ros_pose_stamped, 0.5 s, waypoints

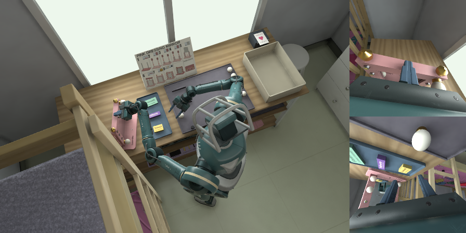R 411 -192 110, 35 64 -68, -94 23 -26, 54. L 696 26 286, 77 36 -52, 44 -90 2, 0. Base. Camera -21 467 1800, 22 -35 -91, -90 -43 -6
right_pose: {position: {x: 0.4115, y: -0.1924, z: 0.1105}, orientation: {x: -0.604, y: 0.690, z: 0.139, w: 0.374}}
right_gripper: {position: 0.0542}
left_pose: {position: {x: 0.6961, y: 0.0262, z: 0.2863}, orientation: {x: -0.849, y: -0.201, z: -0.478, w: 0.101}}
left_gripper: {position: 0.0000}
base: {forward: 0.0000, left: 0.0000, turn_left: 0.000}

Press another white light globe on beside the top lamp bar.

right_pose: {position: {x: 0.3711, y: -0.2426, z: 0.0825}, orientation: {x: -0.498, y: 0.779, z: 0.207, w: 0.321}}
right_gripper: {position: 0.0535}
left_pose: {position: {x: 0.6981, y: 0.0301, z: 0.2591}, orientation: {x: -0.863, y: -0.204, z: -0.450, w: 0.103}}
left_gripper: {position: 0.0004}
base: {forward: 0.0000, left: -0.0001, turn_left: 0.000}
